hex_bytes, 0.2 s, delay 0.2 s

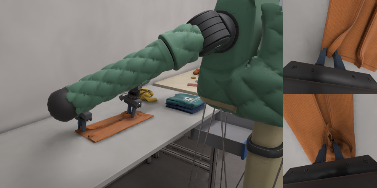R -64 639 1558, -13 98 13, -71 -19 68, 24. L -333 646 1368, -14 98 13, 71 19 -68, 24. Base. Camera 1473, 0 31 95, 100 0 0

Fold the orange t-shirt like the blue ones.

7D97617FC8DA7F87F3C937FD8837E9746801800C85800800800
